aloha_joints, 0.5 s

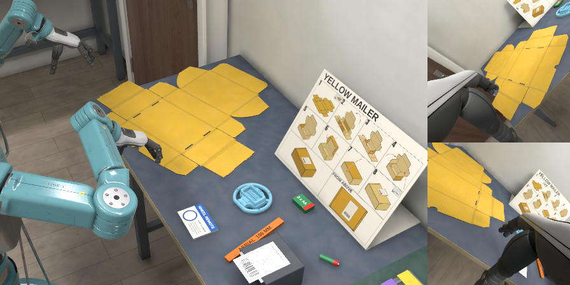R joints 79 29 -81 122 38 -97 86, 468 -69 121, 0 0 -100, 100 0 0, 96, tips 15 -12 123, 21 106 124, 4 106 125. L joints 26 51 9 142 55 -110 36, 399 323 208, 0 0 -100, -100 0 0, 96, tips 15 12 123, 21 -106 124, 4 -106 125. Torso joints 274. Base. Camera 205 -1211 1214, 30 69 -66, 92 -40 0
[0.461, 0.882, 0.152, 2.486, 0.960, -1.919, 0.630, 1.00, 0.015, 0.012, 0.123, 0.021, -0.106, 0.124, 0.004, -0.106, 0.125, 1.385, 0.501, -1.415, 2.127, 0.659, -1.694, 1.493, 1.00, 0.015, -0.012, 0.123, 0.021, 0.106, 0.124, 0.004, 0.106, 0.125, 0.274, 0.000, 0.000, 0.000]

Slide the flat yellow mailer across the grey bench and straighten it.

[0.448, 0.882, 0.165, 2.481, 0.962, -1.912, 0.620, 1.00, 0.015, 0.012, 0.123, 0.021, -0.106, 0.124, 0.004, -0.106, 0.125, 1.387, 0.492, -1.417, 2.120, 0.660, -1.698, 1.494, 1.00, 0.015, -0.012, 0.123, 0.021, 0.106, 0.124, 0.004, 0.106, 0.125, 0.274, 0.006, 0.028, 0.022]
